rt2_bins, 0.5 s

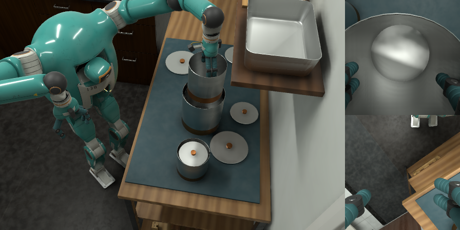R 353 -258 1112, 0 0 -100, 0 100 0, 82, tips 0 -50 146, 12 49 147, -12 49 147. L 558 255 1191, -2 1 -100, -80 60 2, 103, tips 0 54 150, 12 -66 148, -12 -66 148. Base. Camera 1077 -494 2051, -42 45 -79, 73 69 0

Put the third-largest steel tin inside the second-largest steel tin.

0 128 128 128 128 128 128 88 128 128 128 128 128 128 128 128 128 128 129 126 128 127 128 0 128 128 128 128 128 128 128 128 128 128 128 128
